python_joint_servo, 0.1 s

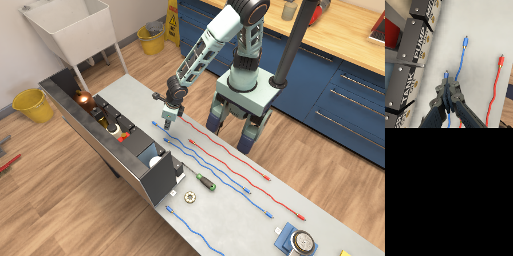R joints -23 26 -40 129 16 22 34, 424 -140 116, 12 -22 -97, -88 -48 0, 0. Torso joints 431. Base. Camera 791 365 976, -42 -39 -82, -66 75 -2
arm.servo_j([-0.404, 0.456, -0.706, 2.244, 0.284, 0.377, 0.590])
arm.gripper.move(0.000)
torso.move(0.431)
base.move(0.000, 0.000, 0.000)

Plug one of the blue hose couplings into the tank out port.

arm.servo_j([-0.408, 0.475, -0.706, 2.236, 0.298, 0.377, 0.611])
arm.gripper.move(0.032)
